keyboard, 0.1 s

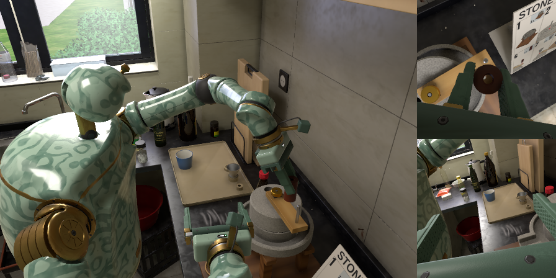R -2 499 548, -13 7 99, 99 1 13, 110. L 188 495 631, 43 88 -21, -45 1 -90, 29. Base. Camera 863, -2 49 87, 100 3 0

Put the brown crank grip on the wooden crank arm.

L> d4 f1 s1 x29
